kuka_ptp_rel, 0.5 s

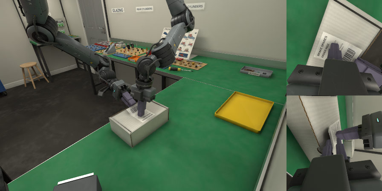R joints -37 0 -55 69 63 23 -69, 133 -36 102, 91 -4 -42, 42 -1 91, 14. L joints 20 17 -80 91 -49 -55 50, 204 -47 92, -1 -20 -98, -98 -21 6, 0. Torso joints 699. Base. Camera 611 -412 498, -63 59 -50, 71 70 -6

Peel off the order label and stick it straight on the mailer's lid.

R: PTP_REL {A1 -2.62, A2 0.82, A3 -0.62, A4 0.69, A5 1.52, A6 1.86, A7 0.79}
L: PTP_REL {A1 -0.43, A2 0.49, A3 0.77, A4 3.78, A5 -4.05, A6 -2.27, A7 4.09}
L: GRIP(0.2)
